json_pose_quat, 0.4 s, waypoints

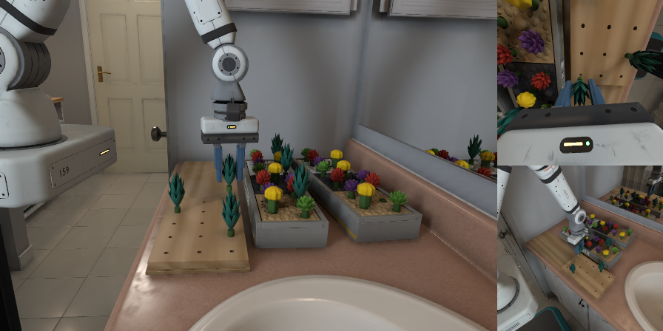R 477 46 79, 0 0 -100, -95 -30 0, 32. Base. Camera 577 -630 302, -8 96 -28, 100 9 2
{"arm": {"position": [0.477, 0.046, 0.079], "rotation": [0.001, -0.807, 0.590, 0.001], "gripper": 0.032}, "base": [0.000, 0.000, 0.000]}

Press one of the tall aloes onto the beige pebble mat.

{"arm": {"position": [0.525, 0.041, 0.152], "rotation": [-0.002, -0.807, 0.590, 0.001], "gripper": 0.001}, "base": [0.000, 0.000, -0.001]}
